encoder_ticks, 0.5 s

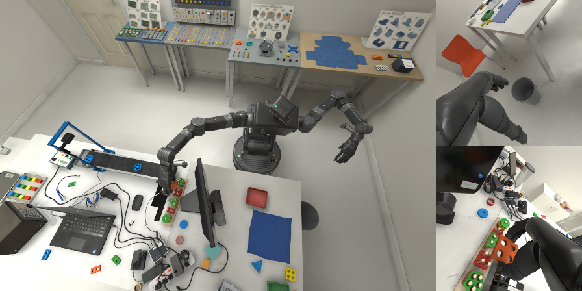R joints -39 118 78 46 96 -75 -10, 624 -603 196, 0 0 -100, 99 -12 0, 47, tips 15 16 124, 24 78 125, 6 78 125, -10 43 56, -22 42 51. L joints 105 140 -74 127 123 -68 -39, 247 471 74, 1 0 -100, -91 42 0, 96, tips 15 12 123, 21 -106 124, 4 -106 125, -13 -107 122, -28 -104 102. Torso joints 87. Base. Camera 839 -270 1163, -46 -9 -88, -12 99 -3
1599,3396,2932,2570,3141,1199,1934,47,15,16,124,24,78,125,6,78,125,-10,43,56,-22,42,51,3244,3636,1202,3491,3448,1270,1600,96,15,12,123,21,-106,124,4,-106,125,-13,-107,122,-28,-104,102,87,0,0,2048

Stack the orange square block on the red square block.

1488,3328,2894,2656,3175,1346,1952,33,16,33,121,23,69,124,6,70,123,-10,43,56,-21,42,51,3244,3635,1202,3491,3448,1271,1600,96,15,12,123,21,-106,124,4,-106,125,-13,-107,122,-28,-104,102,87,0,0,2048
